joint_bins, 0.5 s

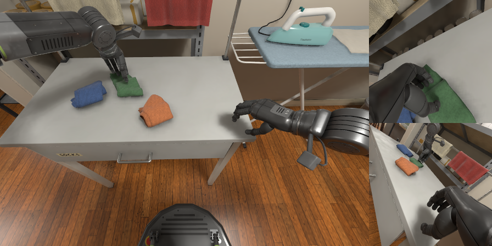R joints 125 84 -126 139 -117 23 -156, 409 -184 878, 28 27 -92, 65 65 39, 40, tips 15 19 125, 21 74 125, 4 75 125, -13 75 122, -27 77 109. L joints 120 33 -121 75 86 -62 65, 657 243 876, -13 -6 -99, -93 -35 15, 42, tips 15 -18 124, 21 -75 125, 4 -75 125, -12 -76 122, -28 -78 109. Torso joints 184. Base. Head 0 46. Camera 153 -1 1255, 57 0 -82, 0 -100 0

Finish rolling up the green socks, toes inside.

128 128 128 128 128 128 128 107 128 128 128 128 128 128 128 128 128 128 128 128 128 128 128 119 127 127 129 120 134 135 111 128 128 128 128 128 128 128 128 128 128 128 128 128 128 128 128 128 128 128 128 128
